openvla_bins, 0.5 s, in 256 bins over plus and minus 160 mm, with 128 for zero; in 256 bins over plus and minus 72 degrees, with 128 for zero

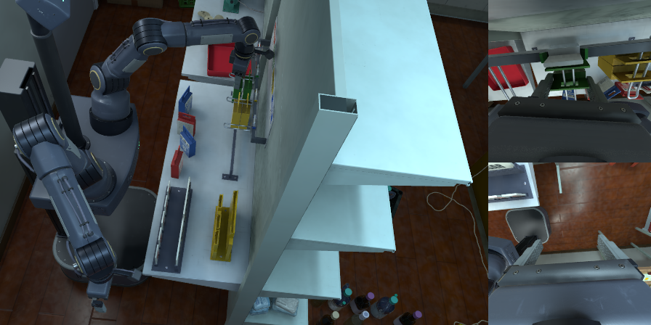R -366 332 1184, -13 54 83, -6 83 -55, 110. L -17 -304 1609, -13 54 83, -24 80 -55, 64. Base. Camera 1436, 13 -54 -83

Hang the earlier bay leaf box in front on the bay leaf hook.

128 128 128 128 128 128 255 130 129 128 128 128 128 184 128 128 128
